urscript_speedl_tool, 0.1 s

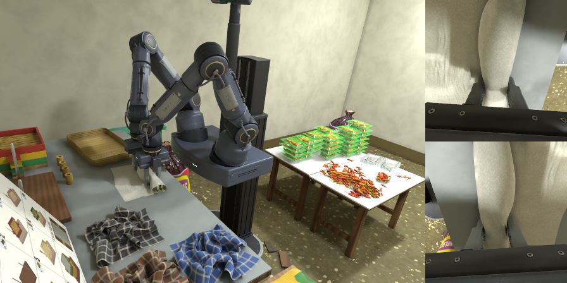R -253 593 1093, 2 100 1, -83 2 -56, 33. L -184 594 986, 1 100 1, 83 -1 55, 33. Base. Camera 1390, 3 39 92, 100 -7 0

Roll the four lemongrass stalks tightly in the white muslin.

speedl(in_tool([-0.005, 0.009, -0.005, 0.51, -0.02, 0.01]), a=5) # right
rq_move(188) # right
speedl(in_tool([0.003, -0.010, -0.005, -0.55, -0.01, -0.07]), a=5) # left
rq_move(185) # left
set_base([0.000, 0.000, 0.00])
